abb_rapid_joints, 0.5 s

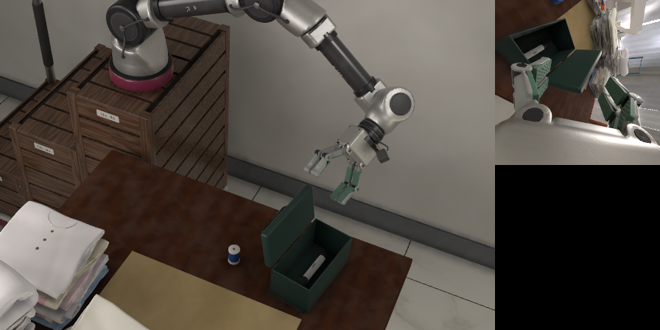R joints 3 59 71 -57 85 73, 917 -352 198, -31 -82 -47, -61 -21 77, 92. Camera 1234 -1533 1419, -29 66 -70, 90 43 3
MoveAbsJ [2.5,58.5,71.2,-57.2,84.9,72.7], vmax, fine, tool0;
g_MoveTo 92.0;

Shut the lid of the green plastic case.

MoveAbsJ [0.7,59.1,88.1,-75.0,85.4,78.2], vmax, fine, tool0;
g_MoveTo 103.3;
